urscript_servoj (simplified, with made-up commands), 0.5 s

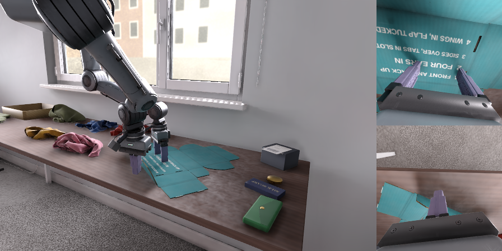R joints 39 48 -95 104 -41 -36 63, 274 -175 60, 4 16 -99, -89 45 4, 0. L joints 0 3 -34 78 2 -74 47, 373 66 16, 7 2 -100, -26 97 0, 90. Torso joints 573. Base. Camera 306 -902 387, 19 96 -23, 98 -18 4
right: servoj([0.6752, 0.8319, -1.6498, 1.8219, -0.7117, -0.6229, 1.1080])
right: rq_move(255)
left: servoj([0.0031, 0.0549, -0.5945, 1.3670, 0.0413, -1.2879, 0.8169])
left: rq_move(11)
set_torso([0.573])
set_base([0.000, 0.000, 0.0000])

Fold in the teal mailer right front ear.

right: servoj([0.7541, 0.7714, -1.5978, 1.7250, -0.8259, -0.5413, 1.1409])
left: servoj([0.0090, 0.0581, -0.6091, 1.3448, 0.0520, -1.2667, 0.8234])
set_torso([0.572])
